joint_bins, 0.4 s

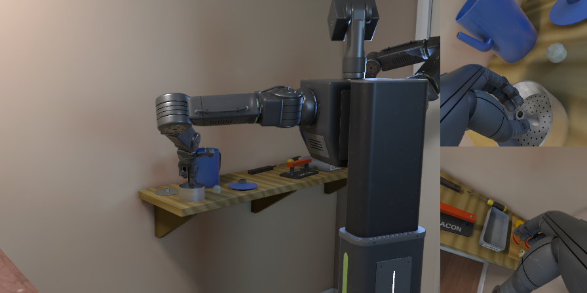R joints -12 125 17 120 93 -48 49, 482 -299 292, 0 0 -100, 100 0 0, 81, tips 13 -10 103, 18 89 104, 3 90 105, -11 90 102, -24 88 86. L joints 101 86 -126 114 65 -32 24, 456 370 51, 0 0 -100, -96 27 0, 18, tips 13 -24 104, 20 -55 105, 5 -55 105, -8 -34 55, -18 -33 50. Torso joints 744. Base. Camera -1156 837 490, 93 -33 -18, -34 -94 0

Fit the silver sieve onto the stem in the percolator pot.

128 128 128 128 128 128 128 255 128 128 128 128 128 128 128 128 128 128 128 128 128 128 128 124 126 127 126 123 132 132 60 128 128 128 128 128 128 128 128 128 128 128 128 128 128 128 128 128 128 128
